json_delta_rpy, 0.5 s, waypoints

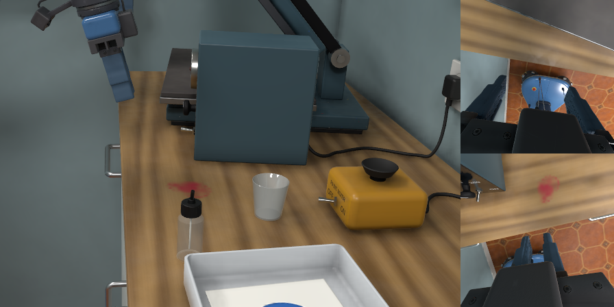R 592 -228 147, 28 -4 -96, -5 -100 2, 21. L 606 200 173, 0 0 -100, 0 -100 0, 94. Camera 572 -1173 430, 19 91 -37, 98 -18 6

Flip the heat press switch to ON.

{"right": {"position": {"x": 34.9, "y": 84.0, "z": -35.6}, "rotation": {"roll": -1.0, "pitch": -22.2, "yaw": -3.3}, "grip": 0.00}, "left": {"position": {"x": 0.2, "y": -0.2, "z": -0.2}}}
